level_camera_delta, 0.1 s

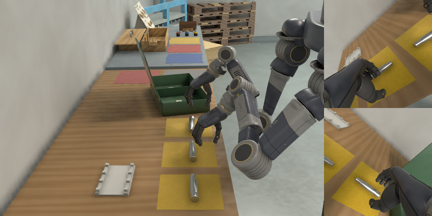R 137 590 1461, 1 100 0, -100 1 6, 50, tips 15 14 124, 21 79 126, 4 79 125, -12 80 122, -28 81 109. L 147 645 1232, 0 100 1, 100 0 -6, 40, tips 15 -19 125, 21 -74 126, 4 -74 125, -13 -75 122, -27 -77 109. Base. Camera 1542, -1 38 92, 100 4 0

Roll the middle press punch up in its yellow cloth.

R500500500500500500501t500500500i500500500m500500500r500500500l501500500 L505512499500500500500t500500500m500500500r500500500l500500500 B500500500
